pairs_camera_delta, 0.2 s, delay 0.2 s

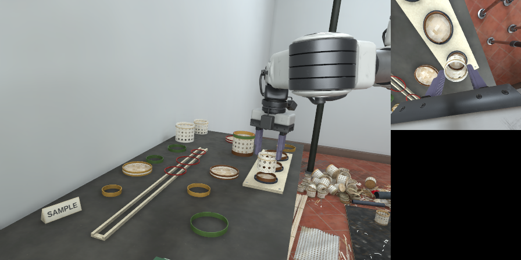R 209 65 862, -6 97 25, 80 20 -57, 53. Base. Camera 357, 5 -97 -25

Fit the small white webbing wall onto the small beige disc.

position x=+0 y=+2 z=-2 rotation rx=-0.1 ry=+0.0 rz=-0.1 grip=-5 | base forward=+0 left=+0 turn_left=+0.0
